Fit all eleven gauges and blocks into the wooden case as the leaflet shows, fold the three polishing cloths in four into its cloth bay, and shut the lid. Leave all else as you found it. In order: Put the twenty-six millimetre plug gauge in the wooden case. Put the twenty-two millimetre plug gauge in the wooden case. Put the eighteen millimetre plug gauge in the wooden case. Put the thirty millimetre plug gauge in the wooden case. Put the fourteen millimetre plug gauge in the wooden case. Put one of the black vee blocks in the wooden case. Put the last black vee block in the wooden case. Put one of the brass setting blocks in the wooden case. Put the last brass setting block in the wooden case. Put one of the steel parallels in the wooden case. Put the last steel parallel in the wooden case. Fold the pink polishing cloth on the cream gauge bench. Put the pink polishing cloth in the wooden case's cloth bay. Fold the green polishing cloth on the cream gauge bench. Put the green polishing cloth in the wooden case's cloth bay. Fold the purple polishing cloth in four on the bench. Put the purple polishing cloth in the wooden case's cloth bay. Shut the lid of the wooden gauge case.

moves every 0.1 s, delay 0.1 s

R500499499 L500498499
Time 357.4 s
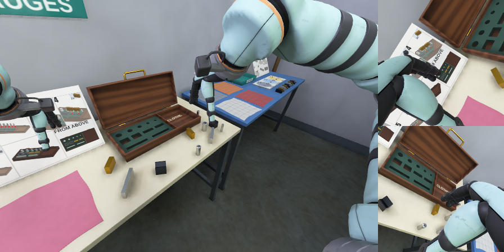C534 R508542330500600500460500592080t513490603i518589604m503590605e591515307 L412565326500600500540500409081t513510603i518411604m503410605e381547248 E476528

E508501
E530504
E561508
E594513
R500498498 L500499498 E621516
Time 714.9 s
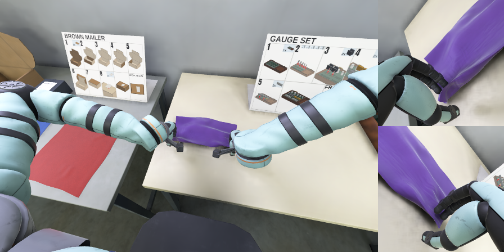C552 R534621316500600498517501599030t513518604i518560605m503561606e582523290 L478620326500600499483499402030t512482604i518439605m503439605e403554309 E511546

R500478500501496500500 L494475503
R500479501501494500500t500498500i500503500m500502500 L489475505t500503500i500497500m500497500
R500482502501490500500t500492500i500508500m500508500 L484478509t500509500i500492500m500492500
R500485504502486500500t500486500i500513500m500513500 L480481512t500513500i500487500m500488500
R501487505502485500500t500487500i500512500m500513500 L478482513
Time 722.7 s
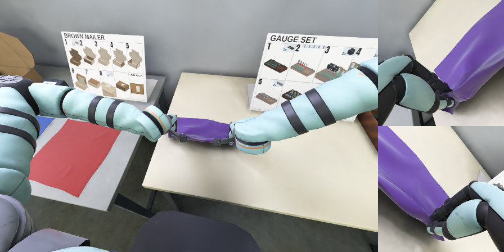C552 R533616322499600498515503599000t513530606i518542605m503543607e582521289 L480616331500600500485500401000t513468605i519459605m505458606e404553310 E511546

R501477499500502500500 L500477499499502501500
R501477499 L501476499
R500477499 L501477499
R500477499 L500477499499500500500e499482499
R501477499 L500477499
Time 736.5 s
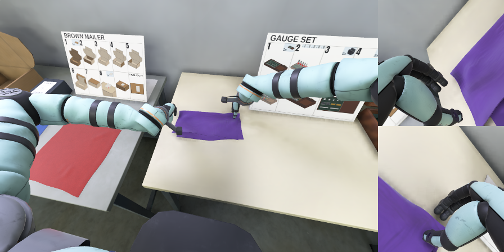C553 R544623360497598483517517597029t513519604i518561605m503560605e580535294 L478615346504598520483520404044t512490605i518434606m503433605e400558307 E511546

R501497501t500501500 L486487497497500501500
R500493500501500500500 L486487497497500501500
R500488499502500499500 L486487497496500501500
R500482498503500499500 L486487497496500500500
R499479497505499499500 L486487497497500500500
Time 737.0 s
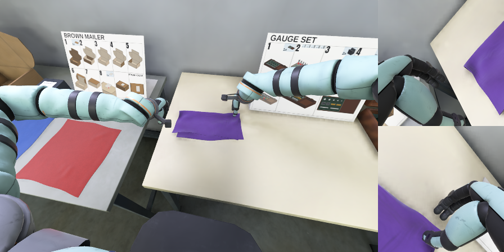C553 R544621361497599484517516597028t513519604i517560605m504560605e580534293 L470609345502599513483513402055t512495604i518427605m503427605e393550303 E511546

R496480494506495499500 L486488497497500501500e491484492
R493483492506491500500t500496500i500504500m500504500 L486488497497500501500
R491486491506487500500t500491500i500509500m500509500 L486487497497499501500
R489489490506485500500t500485500i500514500m500514500 L486487497496500501500
R488490489506485501500t500487500i500512500m500512500 L486487498496500501500
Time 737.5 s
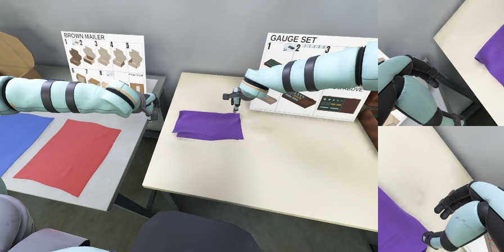C553 R541611358500600495505505600034t513516604i518563605m503563605e583526291 L462603344501600507483508402056t512495604i518427605m503427605e387542297 E511546

R489490489506485501500i500508500m500508500 L486487498497500501500
R490491490505487501500 L488489497498500501500
R492492492504489500500 L491491497498500500500
R495494494503492500500 L493493498498500500500
R497496495502495501500 L496495499
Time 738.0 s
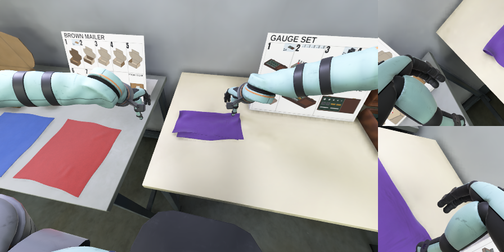C552 R535607354499600505479495598059t513503604i518575605m503575605e588523288 L455597343500600502483502402056t512495604i518427605m503427605e383536291 E511546

L498497499
R500499498500499500500 L500498499
hold
hold
R498499498500497501500
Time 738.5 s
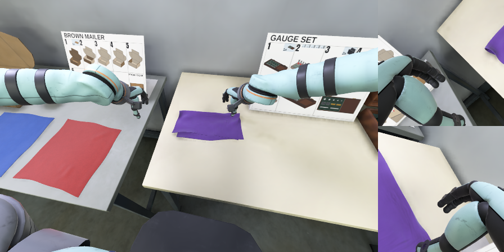C553 R534606353498600507474493596059t513503604i518575605m503575605e589523287 L454596343500600501483501402056t512495604i518427605m503427605e382535290 E511546

R495500497500493501500
R493500496501489501500
R490500496501486502500
R488501495500484502500
R487502494500483502500
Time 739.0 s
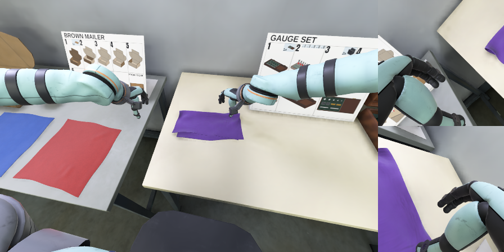C553 R531607352496600507459492591059t513503604i518575605m503575605e589524287 L454596343500600501483501402056t512495604i518427605m503427605e382535290 E511546

R487502494500483503500e483491505
R486502494501482503500e468482506
R487501495502482503500e453477508
R489501495501483502500e455484507
R491501496500483500500e464494506
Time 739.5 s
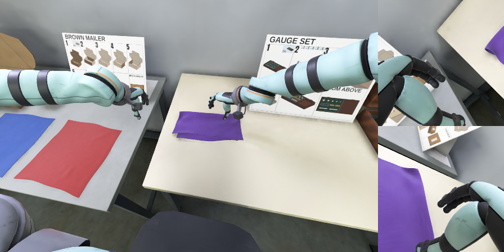C552 R523609350489599505432489573059t513503604i518575605m503575605e576517290 L454597343500600501483501402056t512495604i518427605m503427605e382536290 E511546

R492502496500482498500e475501505
R494503496500482497500e482506505
R495504496500483497500e489511506
R495504497500483497500e491511505
R495504497500482497500e490512506
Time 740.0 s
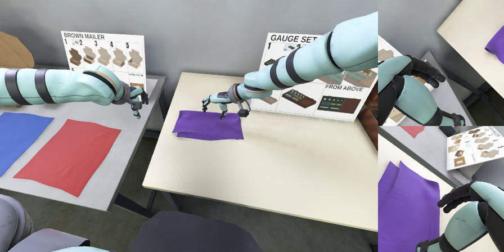C553 R519610348491600502412491546059t513503604i518575605m503575605e564516292 L454596343500600501483501402056t512495604i518427605m503427605e382535290 E511546

R494504496500482497500e492514505
R495505497500483497500e494516505
R496509498501487498500e496517505
R498513498501491499500
R499517497500495499500
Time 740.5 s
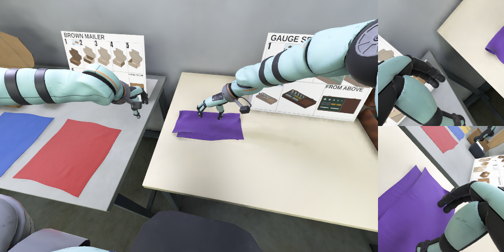C552 R516616348497600500401497515059t513503604i518575605m503575605e560526295 L454596343500600501483501402056t512495604i518427605m503427605e382536290 E511546

R500515499
R501512499
R501508498
R501503499
hold
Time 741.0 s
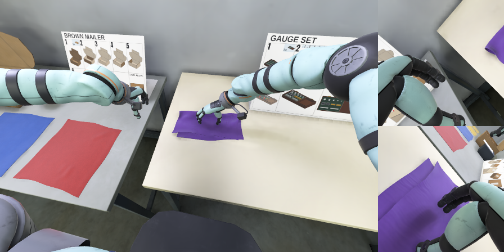C552 R516623347498600500401498512059t513503604i518575605m503575605e559531296 L454596343500600501483501402056t512495604i518427605m503427605e382535290 E511546

hold
hold
R500502498
R501505498
R501504499
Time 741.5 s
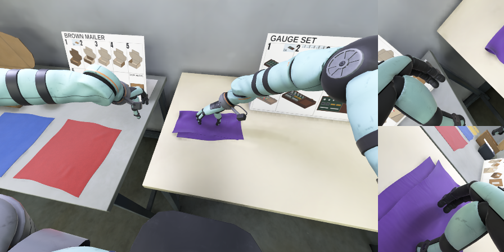C552 R516624347498600500401498512059t513503604i518575605m503575605e559531297 L454596343500600501483501402056t512495604i518427605m503427605e382535290 E511546

R501502499
hold
Rt500504500i500497500m500497500
Rt500507500m500498500
Rt500516500i500491500m500495500
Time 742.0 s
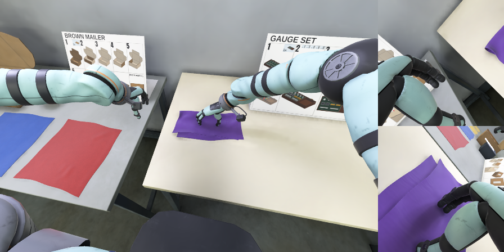C552 R516625348498600500401498512058t513504604i518574605m503575605e559533297 L454596343500600501483501402056t512495604i518427605m503427605e382536290 E511546

Rt501524498i500487499m500493499
Rt501526497i500485499m500491499
Rt502521496i500487498m500491499
Rt501510498i500493499m500492500
Rt500501500m500494500
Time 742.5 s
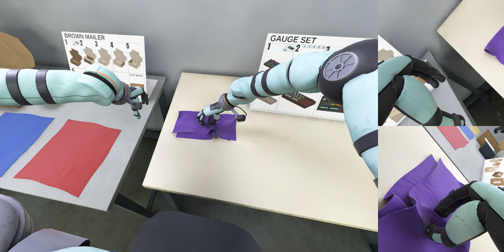C552 R516625348498600500401498512018t514530601i518558604m503564604e559533297 L454596343500600501483501402056t512495604i518427605m503427605e382536290 E511546

Rt499496502i500500501
Rt499495502
Rt499495502m500498501
Rt499493502i500503501m500500501
Rt499488502i500507501m500504501
Rt499485502i500509501m500506501
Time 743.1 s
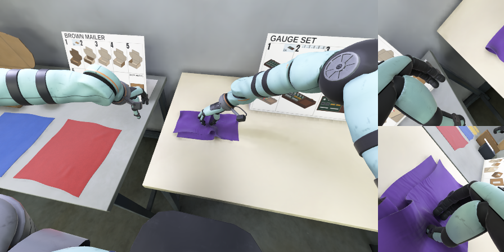C552 R516625348497600500401497512018t513527603i517557605m504560605e559533297 L454596343500600501483501402056t512495604i518427605m503427605e382536290 E511546

Rt500485501i500509500m500506500
Rt500486501i500507500m500505500
R501501499t500487500m500504500
Rt500488500i500501500m500501500
Rt500490500
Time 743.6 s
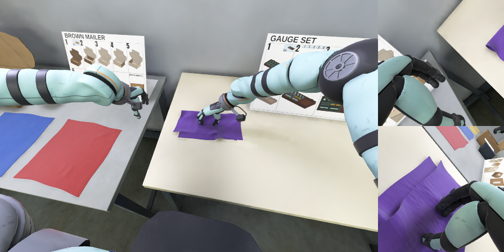C552 R516625348498600500401498512040t513514604i517567605m503567605e559533297 L454596343500600501483501402056t512495604i518427605m503427605e383536290 E511546

Rt500498501i500497500m500497500
Rt500506500m500499500
Rt501519498i500490499m500496499
Rt502529493i500484497m500493498
Rt503532490i500481495m500490497
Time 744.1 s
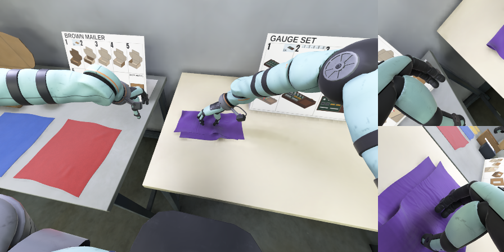C552 R516625348498600500401498512030t513519604i517561605m504564605e559533297 L454596343500600501483501402056t512495604i518427605m503427605e382536290 E511546

Ri500485496m500490498
Rt501507498i500493498
Rt500498502i500498500m500497501
Rt499495503i500500501m500500502
Rt499494504i500500501
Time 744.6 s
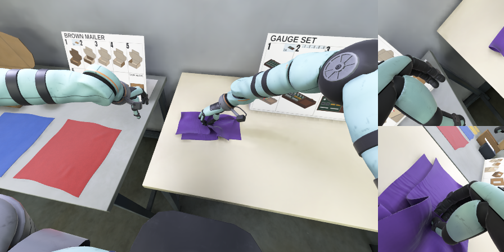C552 R516625348498600500401498512001t514538599i518550603m504553603e559533297 L454596343500600501483501402056t512495604i518427605m503427605e382536290 E511546

Rt499493503i500502501m500502501
Rt499490503i500505501m500503501
Rt499488503i500507502m500504502
Rt500488502i500507501m500504501
Rt500489502i500506501m500504501
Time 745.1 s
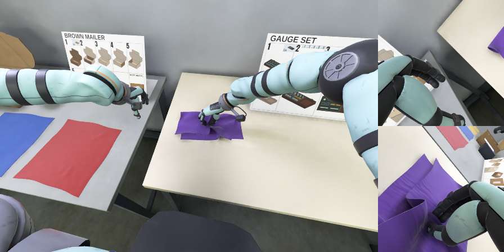C552 R516625348497600500401497512013t513529603i518554605m504555605e559533297 L454596343500600501483501402056t512495604i518427605m503427605e382536290 E511546

Rt500489502m500503501
Rt500490501i500503501
Rt500497501i500499500m500498500
Rt500503500m500499500
Rt501513497i500492498m500496499
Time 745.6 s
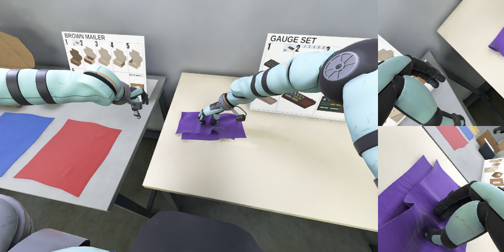C552 R516625348498600500401498512022t513523604i518558605m504557605e559533297 L454596343500600501483501402056t512495604i518427605m503427605e383536290 E511546

Rt502521493i499487496m500494497
Rt503526489i499484494m500491496
Rt503523489i499485494m500491497 L500498499
Rt502517491
Rt502518490i500487495m500495499
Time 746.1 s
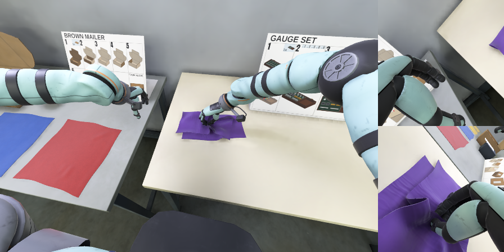C552 R516625348498600500401498512000t514538601i517550603m503548602e559533297 L454596343500600501483501402056t512495604i518427605m503427605e382535290 E511546

Rt503519489i500485494
Rt503520489i500484494m500495498
Rm501494498
Rt503521489i500483493
hold
Rt503522488m500494498
Ri503482493m500493497
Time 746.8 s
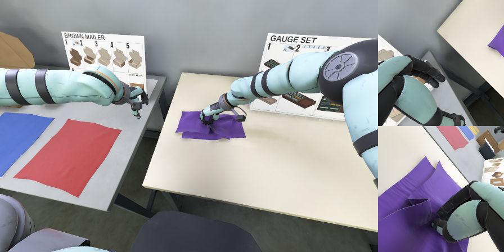C552 R516625348497600500401497512000t512538601i513550604m504547603e559533297 L454596343500600501483501402056t512495604i518427605m503427605e382535290 E511546

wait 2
Rt504523487i502482492
Rm500493497
Ri501481492
Rm500492497
Rt503523487
Rt503523487
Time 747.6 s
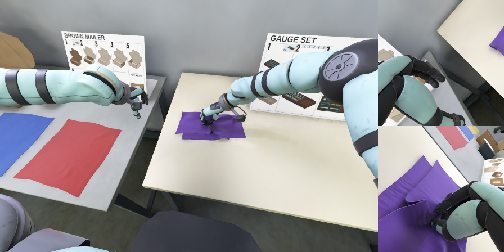C552 R516625348497600500401497512000t514538601i519548604m503547604e559533297 L454596343500600501483501402056t512495604i518427605m503427605e382535290 E511546

Rm501492496
Rt503524486
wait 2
Ri497482491
R501499498
R501497498
R501495499
R501491499i500481491m501491496
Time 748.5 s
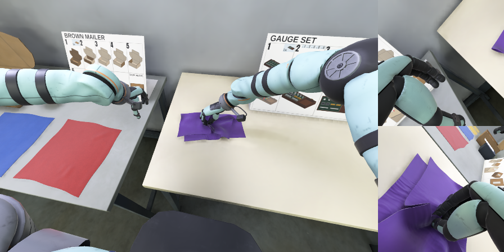C552 R516625348497600500401497512000t511539601i516549605m503547604e559532297 L454596343500600501483501402056t512495604i518427605m503427605e382535290 E511546

R501489499
R500488498
R500488498
R501489499
R501492499
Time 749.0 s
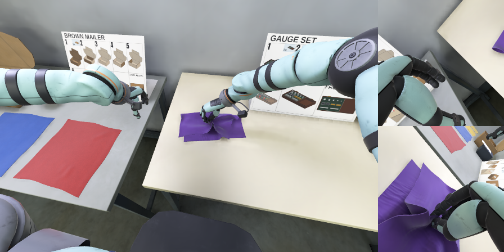C552 R516619348498600500401498512000t512539601i519548605m503547604e559528296 L454596343500600501483501402056t512495604i518427605m503427605e382535290 E511546

R501494498
R501495498
hold
hold
hold
R502501499
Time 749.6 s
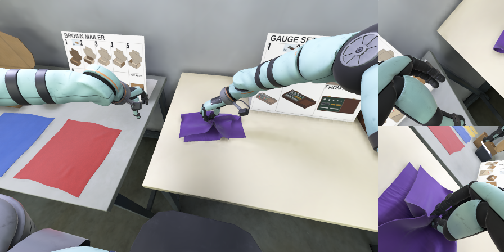C552 R516617348498600500401498512000t512539601i519548605m503547604e560526296 L454596343500600501483501402056t512495604i518427605m503427605e382535290 E511546

R503503498
R503504498
R503504498t505523487
Rt503515492i498487494m501494497
Rt502499500i499497499m501501500
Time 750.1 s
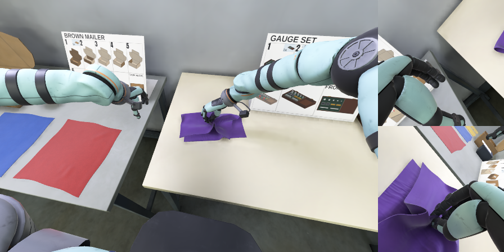C552 R517620347497600500401497512000t512539601i519548605m503547604e560528296 L454596343500600501483501402056t512495604i518427605m503427605e382535290 E511546

Rt501487503i499505501m501506501
Rt501485503i500506501m500506501
Rt501484503i500507501m500506501
Rt500493501i500503500m500502500
R501499499t500498500
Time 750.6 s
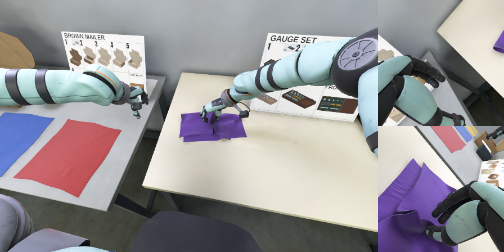C552 R517620347498600500401498512017t513524605i518554606m503554606e560528296 L454596343500600501483501402056t512495604i518427605m503427605e382535290 E511546

Rt500499500i500501500m500502500 L502499499t500495500i500502500m500503500
Rt500494500i500507500m500507500 L505500499t500490500i500508500m500508500
R501498498t500494500 L508502499500499500500t500488500i500512500m500512500
R501495498i500505500 L512503499500498500500t500496500i500502500m500501500
R502492499 L516505499500498501500t501486498i499508499m500504499
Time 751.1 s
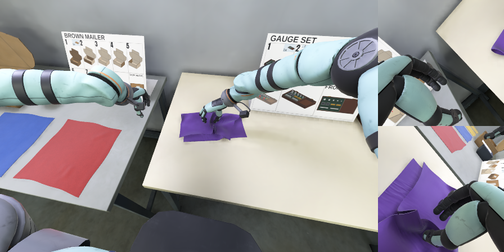C552 R517620347498600500401498512028t513519605i518560605m503560605e560528296 L456597343500600501484501401038t512486604i518435606m503435605e383536292 E511546

R502488499 L519506500501498501500t500498500i500504500m500503500
R502485498 L520507500501498500500t500498500
R504485497 L520507499501498500500t500502501i500501500m500500501
R506488495500500501500 L520507499501498500500t501488498i500508498m500503499
R509492493501499503500 L521507500501498500500t500500501i500499500m500502500
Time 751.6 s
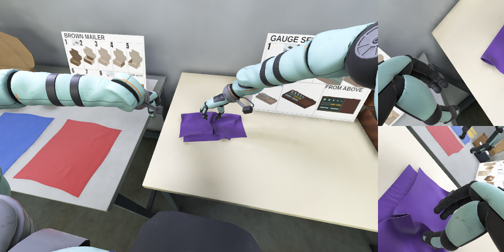C552 R518614347497600500401497512030t513518604i518560605m503561605e561523295 L466602343500600501488501401030t513482604i518440605m503437605e391541300 E511546

R512497491501497504500 L521507500500498500500t500502500i500498500m500502500
R514500490500497505500 L520507500500498500500i500496501
R515501490500498505500 L520508499501498500500
R515502489500498505500 L520507499501498500500
R514503489501497505500 L520507500501498500500
